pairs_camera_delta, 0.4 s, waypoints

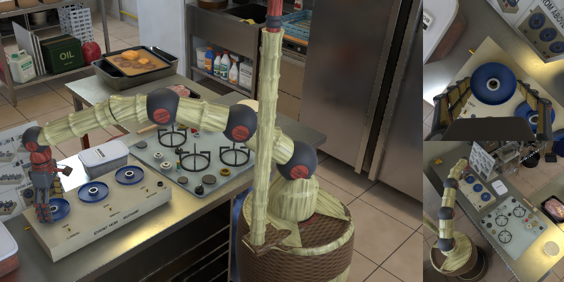R -538 229 1472, -1 84 54, 7 -54 84, 108. Camera 1960, 1 -84 -54

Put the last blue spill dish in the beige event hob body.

position x=+0 y=+5 z=+4 rotation rx=+0.0 ry=-0.1 rz=+0.1 grip=-8
